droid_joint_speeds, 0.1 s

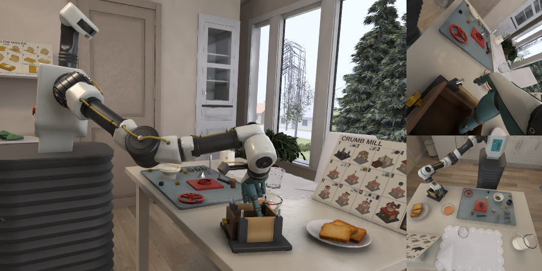R joints 44 49 55 75 -94 -94, 504 -539 818, 20 -7 -98, 34 94 0, 96, tips 16 -12 123, 24 104 125, 7 106 125, -10 40 66, -21 39 60. Torso joints 275. Base. Camera -40 -1203 1143, 47 87 -12, 88 -47 3

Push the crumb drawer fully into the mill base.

[0.12, -0.04, -0.17, -0.09, 0.00, -0.10, 0.00, 0.000, 0.000, 0.000, 0.000, 0.000, 0.000, 0.000, 0.000, 0.000, 0.000, 0.000, 0.000, 0.000, 0.000, 0.000, 0.000, 0.000, 0.000, 0.00]
